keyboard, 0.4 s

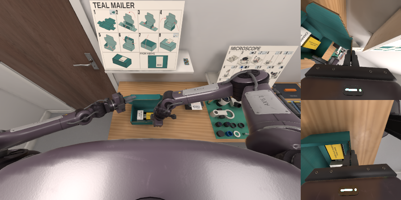R 27 692 218, -21 98 0, 1 0 -100, 2. L -102 536 324, 83 25 51, -1 -89 45, 2. Base. Head 0 60. Camera 755, 0 87 50, 100 0 0

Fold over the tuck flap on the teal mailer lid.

R> x2 L> f24 w3 i37 j1 x2
